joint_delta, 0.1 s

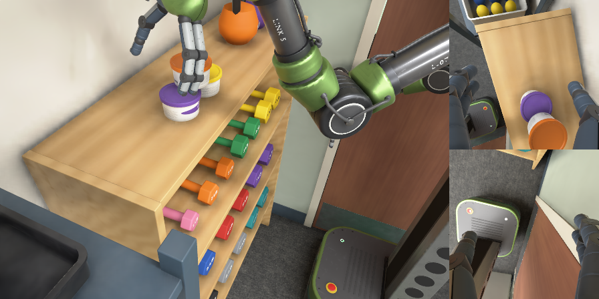R joints 13 -8 82 34 -96 54, 361 -221 804, 2 1 -100, 33 -94 0, 126, tips 0 -75 146, 12 74 147, -12 74 147. L joints 35 51 101 27 -104 137, 619 559 1412, 23 30 -92, 93 -33 13, 122, tips 0 70 146, 12 -69 146, -12 -69 147. Torso joints 790. Camera 319 974 1672, 30 -69 -66, -91 -42 2

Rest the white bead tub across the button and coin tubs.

done
